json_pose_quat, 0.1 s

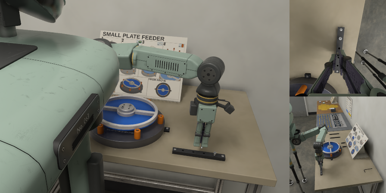R 502 -380 61, 0 -1 -100, -100 -8 0, 9. Base. Camera -261 -306 589, 88 14 -45, 17 -98 4
{"arm": {"position": [0.502, -0.380, 0.061], "rotation": [0.002, 0.733, -0.680, 0.004], "gripper": 0.009}, "base": [0.000, 0.000, 0.000]}

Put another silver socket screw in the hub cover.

{"arm": {"position": [0.518, -0.343, 0.089], "rotation": [0.000, 0.818, -0.575, 0.000], "gripper": 0.005}}
